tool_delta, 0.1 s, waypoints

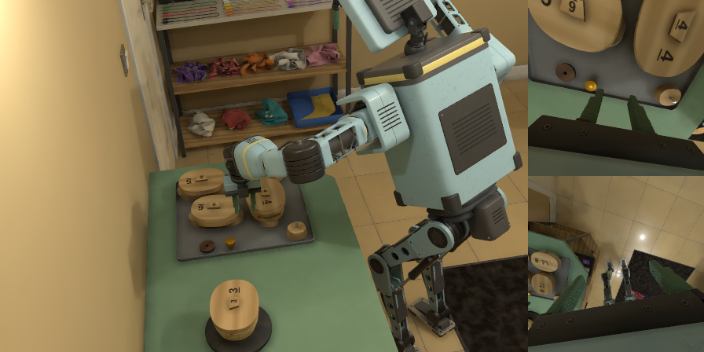R 236 933 2088, 0 100 0, 79 0 61, 110. L -158 1262 1466, 0 100 -1, 99 0 13, 42. Base. Camera 1395, -5 61 79, 100 8 0

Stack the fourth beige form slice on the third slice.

R500500500500500500500 L587548510500501500500
